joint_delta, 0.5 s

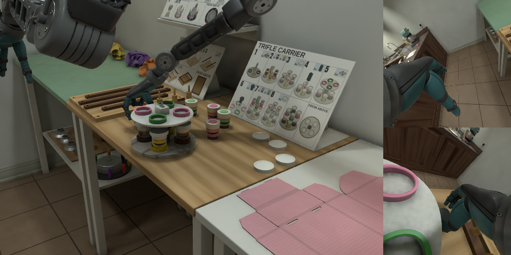R joints 25 29 -56 55 51 -19 -7, 539 -239 52, 0 0 -100, 91 42 0, 50, tips 15 14 125, 24 79 126, 6 78 125, -10 40 66. L joints 28 15 -32 82 9 -66 31, 632 148 282, 0 0 -100, -100 0 0, 96, tips 15 12 123, 21 -106 124, 4 -106 125, -13 -107 122. Torso joints 768. Base. Camera -246 750 551, 46 -79 -40, -87 -50 -1

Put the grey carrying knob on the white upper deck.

R513480481451550526455481t500509500i500487500m500492500r500500500 B500500500
